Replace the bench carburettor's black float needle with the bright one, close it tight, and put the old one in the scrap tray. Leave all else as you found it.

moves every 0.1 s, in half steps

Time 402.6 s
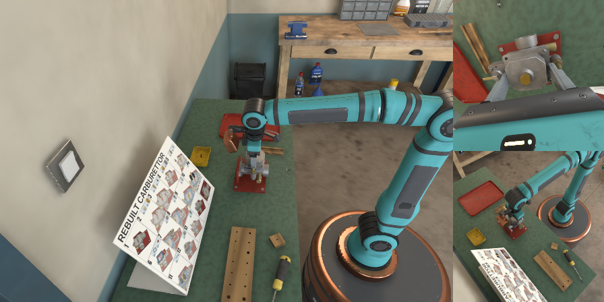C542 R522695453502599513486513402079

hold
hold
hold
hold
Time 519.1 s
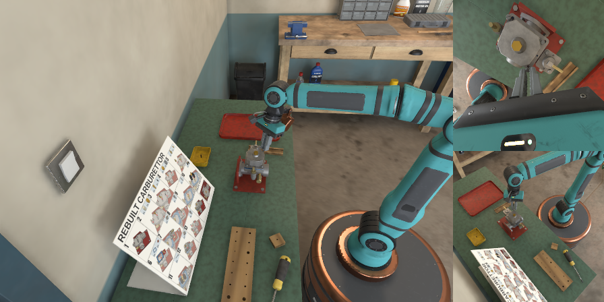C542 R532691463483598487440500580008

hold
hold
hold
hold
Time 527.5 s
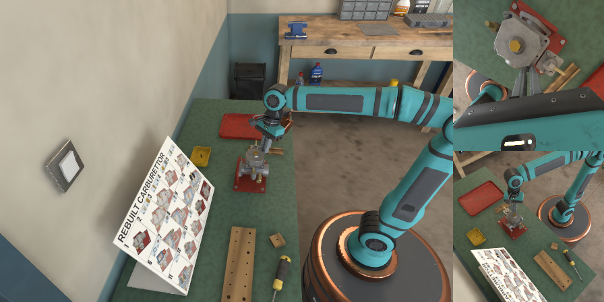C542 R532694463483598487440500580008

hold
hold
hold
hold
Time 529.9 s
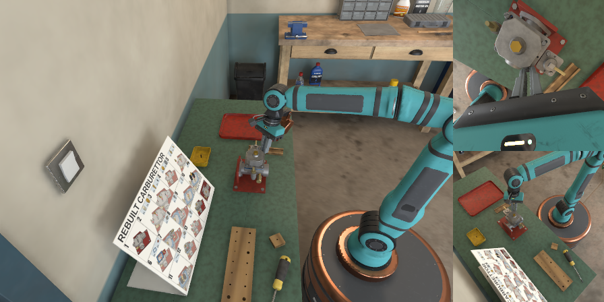C542 R532694463483598487440500580008

hold
hold
hold
hold
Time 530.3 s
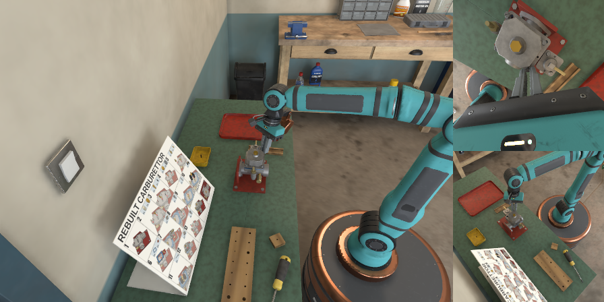C542 R532694463483598487440500580008

hold
hold
hold
hold
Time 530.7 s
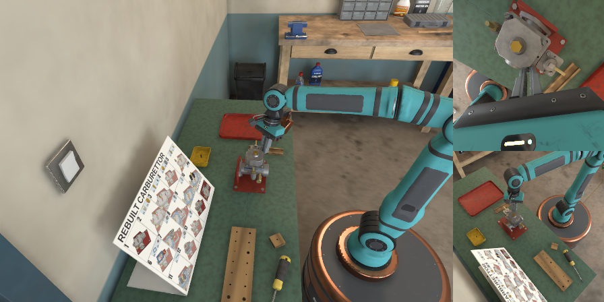C542 R532694463483598487440500580008

hold
hold
hold
hold
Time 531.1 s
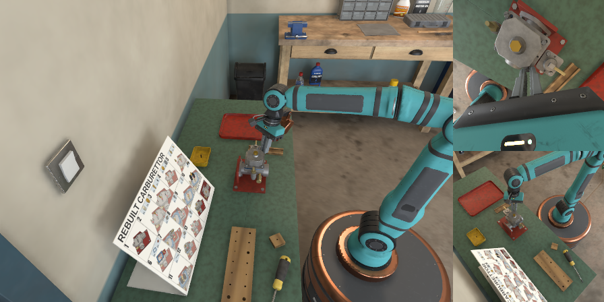C542 R532694463483598487440500580008

hold
hold
hold
hold
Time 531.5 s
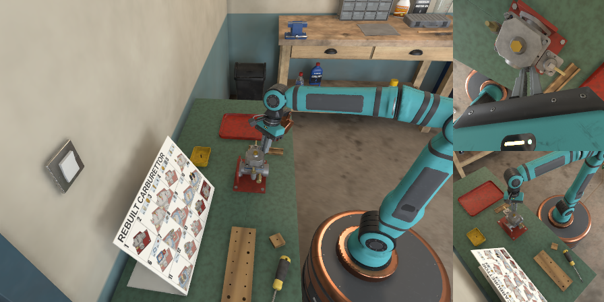C542 R532694463483598487440500580008

hold
hold
hold
hold
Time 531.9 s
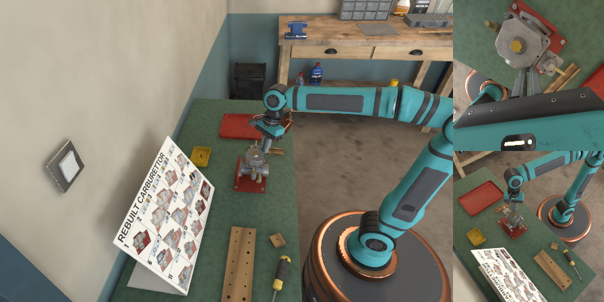C542 R532694463483598487440500580008

hold
hold
hold
hold
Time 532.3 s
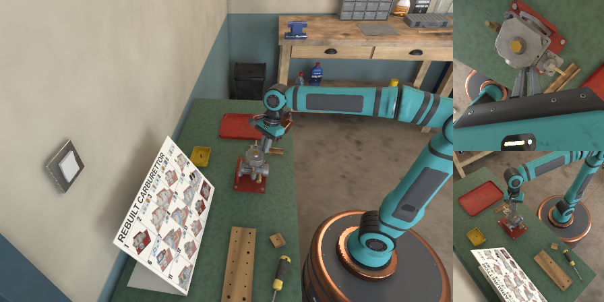C542 R532694463483598487440500580008

hold
hold
hold
hold
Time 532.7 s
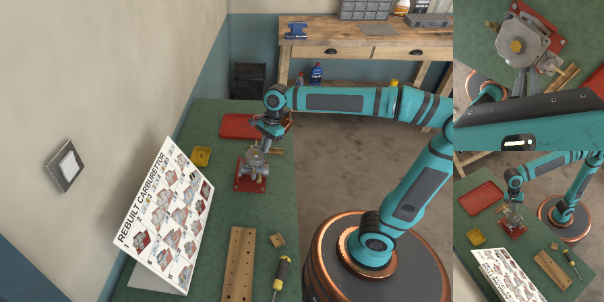C542 R532694463483598487440500580008

hold
hold
R502500500
R502502500
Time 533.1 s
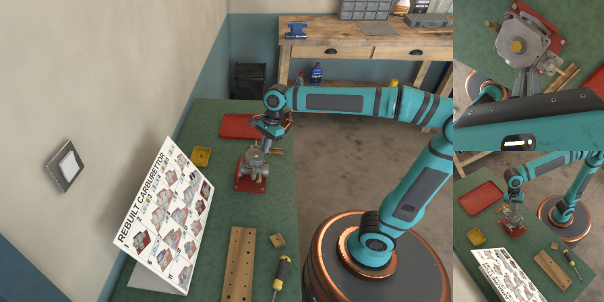C542 R532694463483598487440500580008

hold
R502502498
R502502498
R502502498
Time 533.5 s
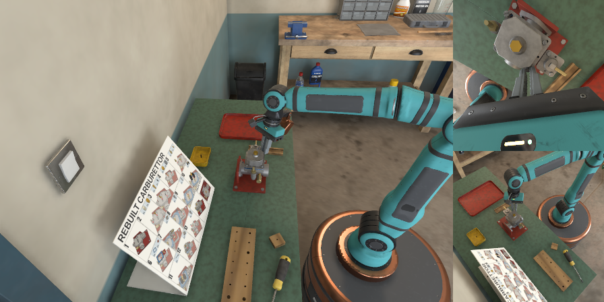C542 R532695463483598487440500580008

R502502500
R502502500
R502504500
hold
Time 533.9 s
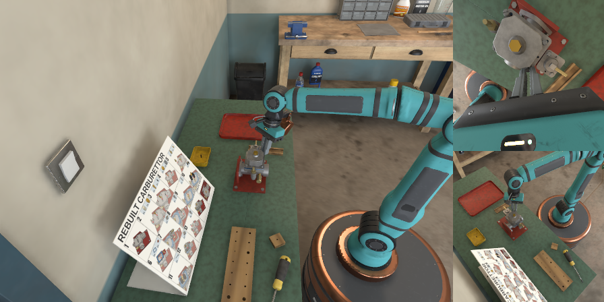C542 R532696463483598487440500580008

R502502500
R502502500
hold
hold
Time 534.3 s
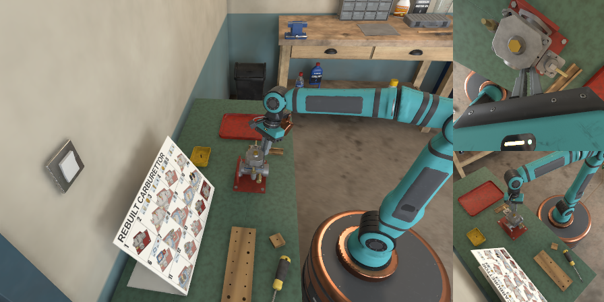C542 R532696463483598487440500580008

R502500498
hold
hold
R502498500
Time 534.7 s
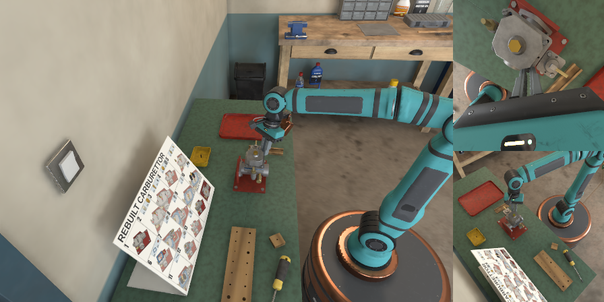C542 R532696463483598487440500580008

hold
hold
hold
hold
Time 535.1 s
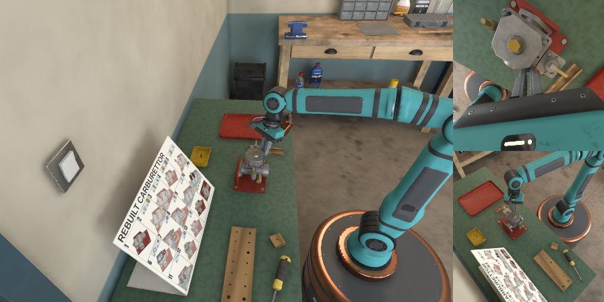C542 R532696463483598487440500580008

hold
hold
hold
hold
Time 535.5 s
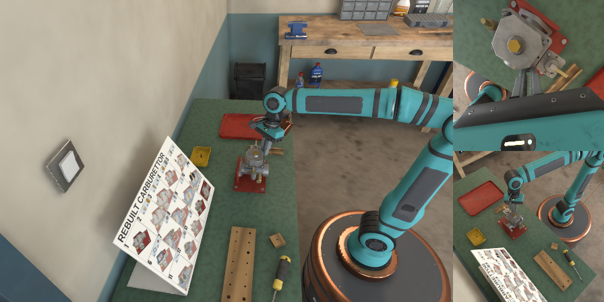C542 R532696463483598487440500580008

hold
hold
hold
hold
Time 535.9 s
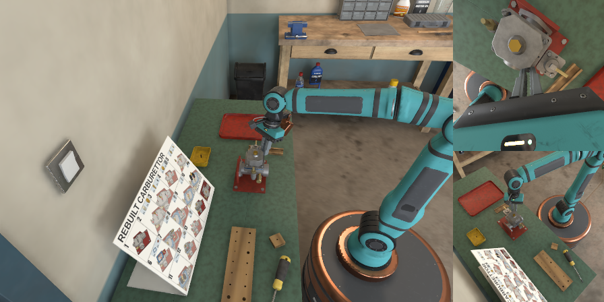C542 R532696463483598487440500580008

hold
hold
hold
hold
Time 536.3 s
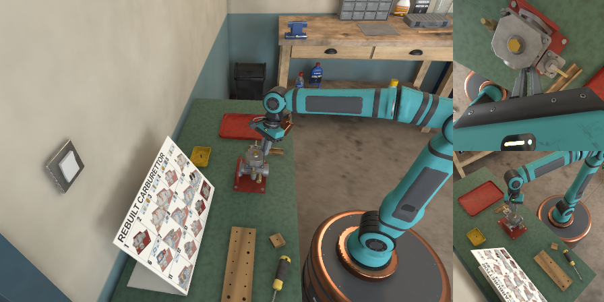C542 R532696463483598487440500580008

hold
hold
hold
hold
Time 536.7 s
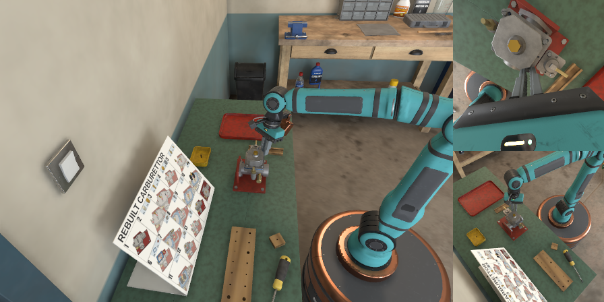C542 R532696463483598487440500580008

hold
hold
hold
hold
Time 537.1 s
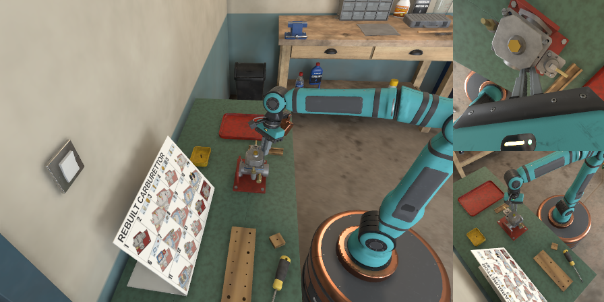C542 R532696463483598487440500580008

hold
hold
hold
hold
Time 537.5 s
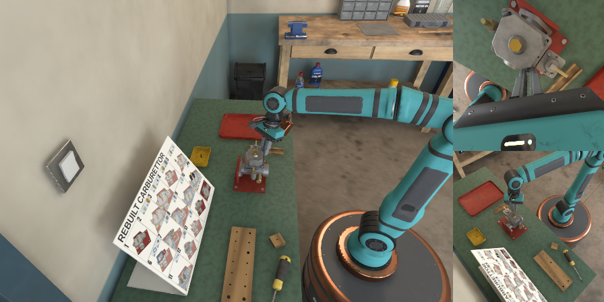C542 R532696463483598487440500580008

hold
hold
hold
hold
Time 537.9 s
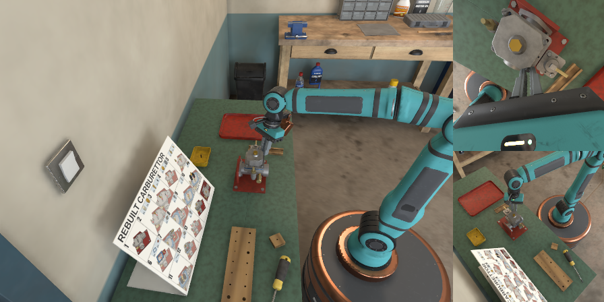C542 R532696463483598487440500580008

hold
hold
hold
hold
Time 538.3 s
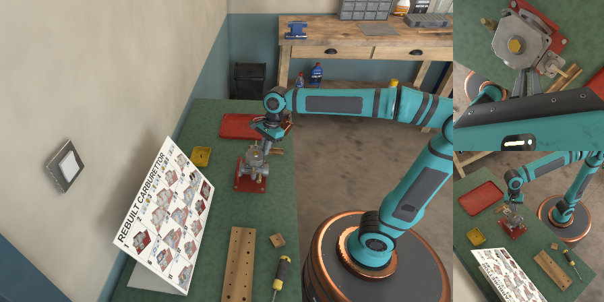C542 R532696463483598487440500580008

hold
hold
hold
hold
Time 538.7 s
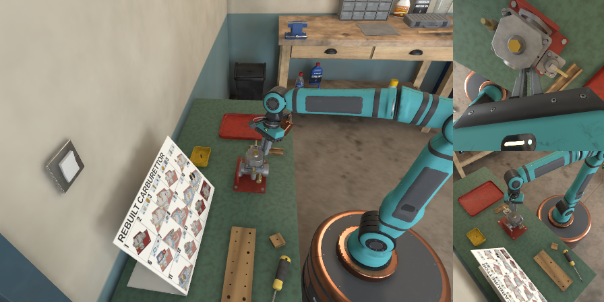C542 R532696463483598487440500580008

hold
hold
hold
hold
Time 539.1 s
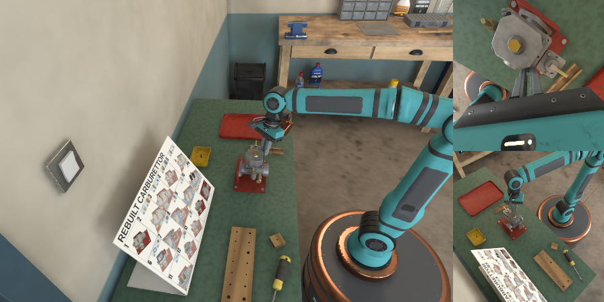C542 R532696463483598487440500580008

hold
hold
hold
hold
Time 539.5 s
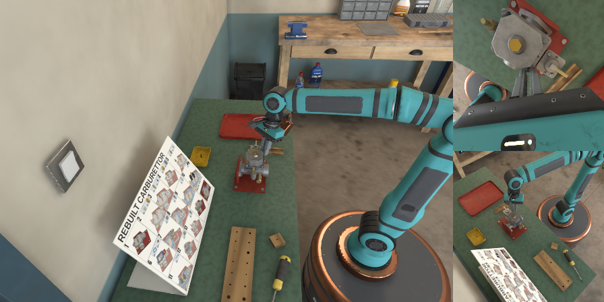C542 R532696463483598487440500580008

hold
hold
hold
hold
